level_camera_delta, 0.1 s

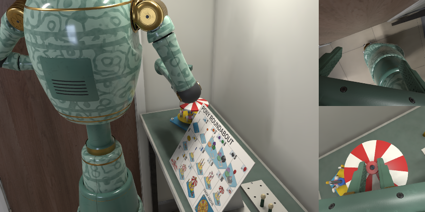R 139 669 1386, 64 77 -2, -3 0 -100, 22. L -427 689 1431, 7 98 20, 95 0 -31, 110. Base. Camera 866, -2 46 89, 100 4 0

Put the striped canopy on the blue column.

R504476542501500500490 L500500500 B500500500
